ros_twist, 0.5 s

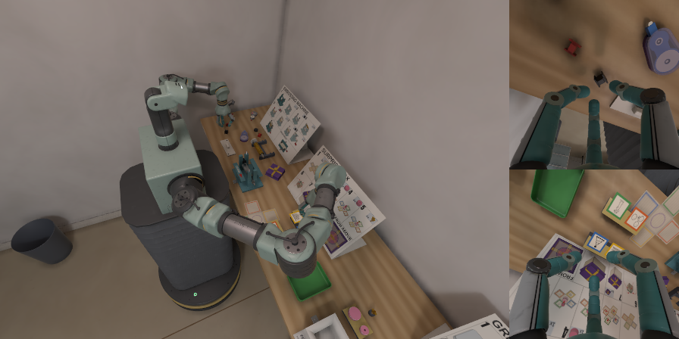R 463 -338 221, 0 0 -100, 0 100 0, 44, tips 0 -30 146, 26 15 147, -26 15 147. L 370 506 73, 0 0 -100, 83 -56 0, 28, tips 0 34 146, 14 -8 147, -13 -8 147. Base. Camera 40 -667 1008, 29 60 -75, 92 -39 4

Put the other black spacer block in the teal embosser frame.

right_twist: {linear: {x: 0.000, y: 0.000, z: 0.000}, angular: {x: 0.00, y: 0.00, z: 0.00}}
right_gripper: {position: 0.044}
right_thumb: {thumb_x: 0.000, thumb_y: 0.000, thumb_z: 0.000}
right_index: {index_x: 0.000, index_y: 0.000, index_z: 0.000}
right_middle: {middle_x: 0.000, middle_y: 0.000, middle_z: 0.000}
left_twist: {linear: {x: 0.000, y: 0.000, z: 0.001}, angular: {x: 0.00, y: 0.00, z: 0.00}}
left_gripper: {position: 0.021}
left_thumb: {thumb_x: 0.000, thumb_y: 0.004, thumb_z: 0.000}
left_index: {index_x: -0.010, index_y: 0.006, index_z: 0.000}
left_middle: {middle_x: 0.011, middle_y: 0.007, middle_z: 0.000}
cmd_vel: {linear: {x: 0.000, y: 0.000}, angular: {z: 0.000}}
